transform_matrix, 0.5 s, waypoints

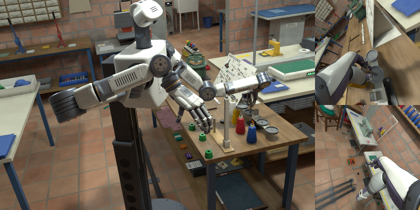R 359 -420 475, 0 -1 -100, 96 -29 0, 96, tips 15 -12 123, 21 106 124, 4 106 125, -13 107 122, -28 104 102. L 530 468 118, 1 0 -100, 70 -71 1, 10, tips 15 -34 124, 24 -58 125, 6 -59 125, -10 -40 66, -22 -39 60. Base. Camera 549 -1262 976, -31 84 -44, 95 30 -10
right matrix: 0.293 0.956 -0.001 0.359 0.956 -0.293 -0.005 -0.420 -0.006 0.000 -1.000 0.475; gripper: 0.096; thumb: 0.015 -0.012 0.123; index: 0.021 0.106 0.124; middle: 0.004 0.106 0.125; ring: -0.013 0.107 0.122; little: -0.028 0.104 0.102
left matrix: 0.715 0.699 0.006 0.530 0.699 -0.715 -0.003 0.468 0.002 0.006 -1.000 0.118; gripper: 0.010; thumb: 0.015 -0.034 0.124; index: 0.024 -0.058 0.125; middle: 0.006 -0.059 0.125; ring: -0.010 -0.040 0.066; little: -0.022 -0.039 0.060
base: 0.000 0.000 0.000

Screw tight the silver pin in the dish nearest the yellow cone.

right matrix: 0.292 0.956 -0.001 0.359 0.956 -0.292 -0.005 -0.420 -0.006 0.000 -1.000 0.475
left matrix: 0.807 0.591 0.005 0.530 0.591 -0.807 -0.003 0.469 0.002 0.005 -1.000 0.117; gripper: 0.000; thumb: 0.016 -0.040 0.122; index: 0.023 -0.053 0.124; middle: 0.006 -0.055 0.124; ring: -0.010 -0.040 0.065; little: -0.021 -0.039 0.060
